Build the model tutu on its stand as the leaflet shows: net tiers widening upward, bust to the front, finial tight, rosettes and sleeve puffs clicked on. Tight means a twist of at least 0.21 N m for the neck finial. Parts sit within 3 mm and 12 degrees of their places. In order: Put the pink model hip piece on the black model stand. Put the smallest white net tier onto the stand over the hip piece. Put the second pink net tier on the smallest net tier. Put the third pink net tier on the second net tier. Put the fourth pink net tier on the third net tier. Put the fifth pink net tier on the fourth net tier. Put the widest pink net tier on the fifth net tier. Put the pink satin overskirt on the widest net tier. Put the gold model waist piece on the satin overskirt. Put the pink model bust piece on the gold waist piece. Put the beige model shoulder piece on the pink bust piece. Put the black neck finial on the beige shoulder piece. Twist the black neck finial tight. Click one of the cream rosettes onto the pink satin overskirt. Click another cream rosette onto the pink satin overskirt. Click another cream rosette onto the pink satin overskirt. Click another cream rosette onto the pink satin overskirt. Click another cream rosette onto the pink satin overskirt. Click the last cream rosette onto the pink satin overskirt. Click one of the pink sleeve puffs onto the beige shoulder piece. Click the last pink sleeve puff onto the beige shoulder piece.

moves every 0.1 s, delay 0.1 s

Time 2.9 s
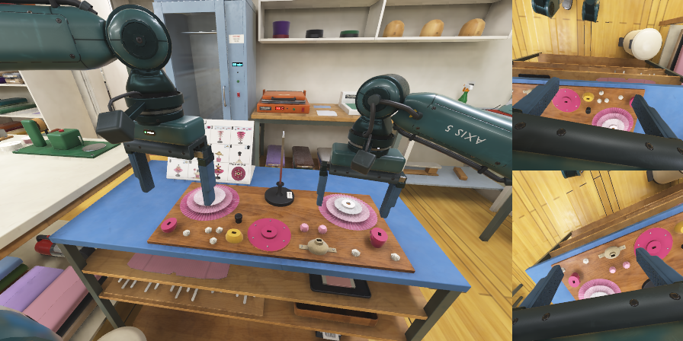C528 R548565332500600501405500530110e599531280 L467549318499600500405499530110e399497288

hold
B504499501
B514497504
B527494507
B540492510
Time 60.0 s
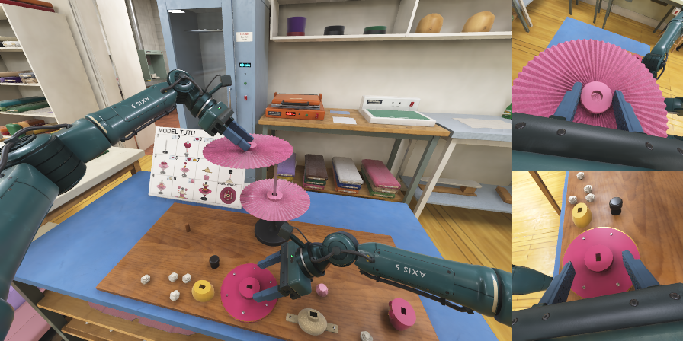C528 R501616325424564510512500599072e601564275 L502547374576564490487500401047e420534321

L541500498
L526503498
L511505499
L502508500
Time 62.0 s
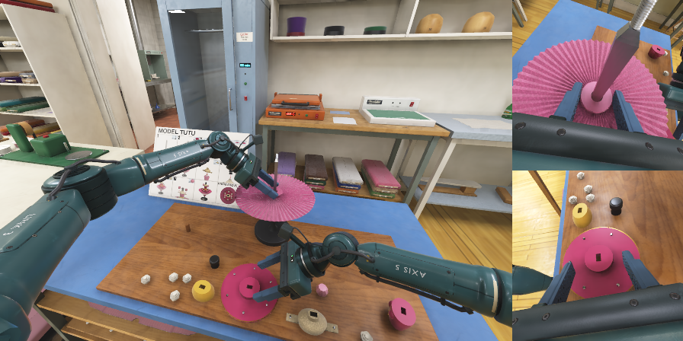C528 R501616325424564510512500599072e601564275 L516584374576564490487500401047e424550323

R488511501 L500503500500500500514
R477520502
R482519501
R494513500500500500460 L498501500
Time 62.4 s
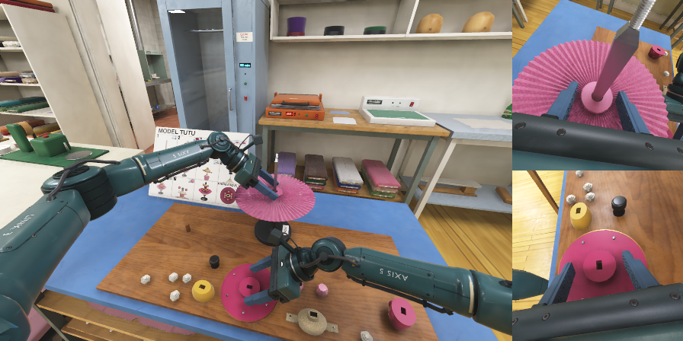C528 R495622326424564509512500599072e596568278 L517584374577563491487501401061e424550322

R499506500500500500460 L491490500
R500503500500500500460 L481478500500500501509
R500503500500500499460 L470478496500500501500
R501503499499500499460 L461487490500500501500
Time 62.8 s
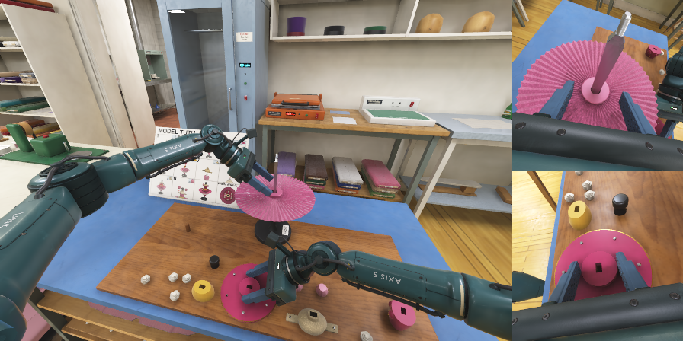C528 R494623326424564510512500599052e595569278 L508577373576564491488501401070e418547320

R501503499499500499490 L457496486500500502500
R501500499500501499490 L455500484500500502500
R501484500500503500490 L454501483500501502500
R501466501499505500500 L454501483500501502500
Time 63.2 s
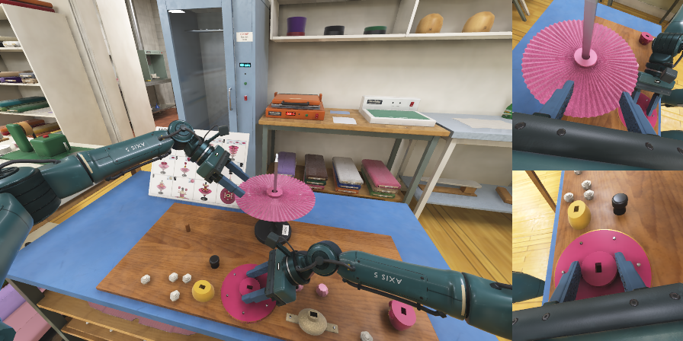C528 R494620325424564511514500599052e596566278 L488576366574567491488501401070e402546311

R501461502500511499500 L455501483500500502500
R500465502500516499500 L454501482500500502500
R500469501500518500500e504466503 L455501482500501502500
R501471501499518500500e505482499 L456501484500501502500
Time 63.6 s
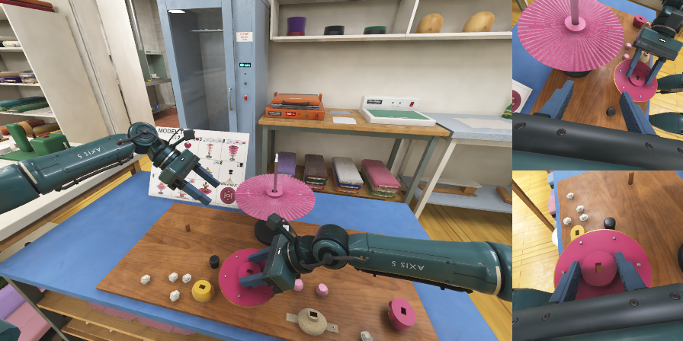C528 R495604326429565527535499594052e600550280 L468577358572569492488501401070e389545299

R501471502499518501500 L456501484500500502500
R501471503500519501500 L457501484499500502500
R501470505500520500500 L472501489
R502470506500520500500 L491501496
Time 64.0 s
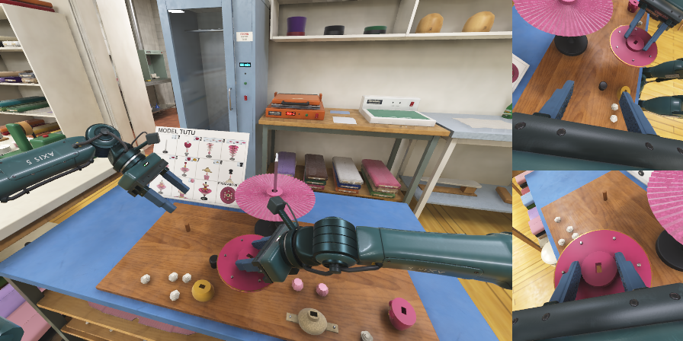C528 R495591328439565546560500580052e600547280 L452577352571570491488500401070e381544288

R503471508500519500500
R504471509500519500500 L501500501500500501500
R504470511500519500500
R504471512500519500500e484481509 L500500500
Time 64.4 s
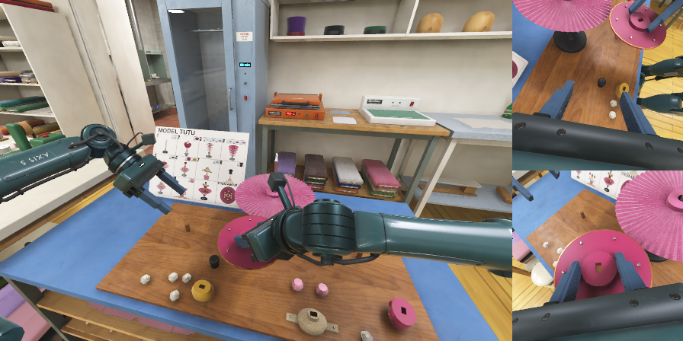C528 R497577331455565562581500559052e595543283 L451577352570571491488500401070e381544288

R506471514500519500500
R507471516501519500500
R507471518500519500500
R508471520500519500500
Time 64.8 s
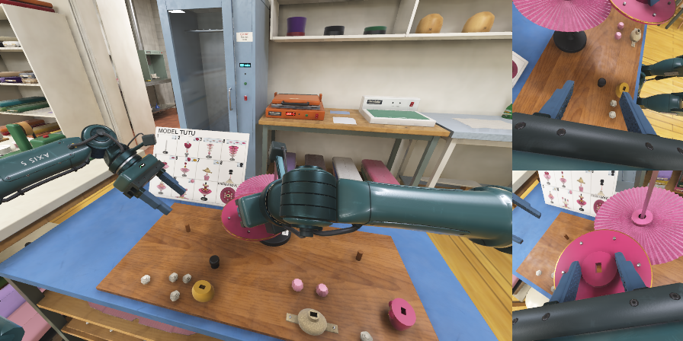C528 R500565338474564572594500533052e588535286 L451577352570571491488500401070e381544288

R508470520500519499500
R508470519500518499500
R508471519500518500500
R508472518501518500500
